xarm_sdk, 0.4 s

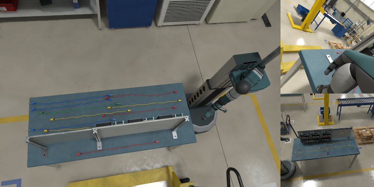R 252 -339 1022, 4 -8 -100, 46 -88 9, 18, tips 15 24 124, 15 70 125, 7 44 74. Base. Camera 591 -1218 2802, -34 18 -92, 20 97 11
arm.set_servo_cartesian([251.8, -339.1, 1021.9, 174.9, 0.3, 27.6])
arm.set_gripper_position(159)
arm.move_thumb(15.2, 24.2, 124.1)
arm.move_index(15.3, 70.4, 125.4)
arm.move_middle(6.6, 43.8, 74.0)
base.move(0.0, 0.0, 0.0)

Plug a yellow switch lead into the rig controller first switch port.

arm.set_servo_cartesian([251.9, -339.5, 1021.7, 174.8, 0.2, 27.6])
arm.set_gripper_position(156)
arm.move_thumb(15.7, 24.7, 124.0)
arm.move_index(15.3, 69.5, 125.3)
arm.move_middle(6.6, 43.3, 73.7)
base.move(106.7, -9.6, -10.7)
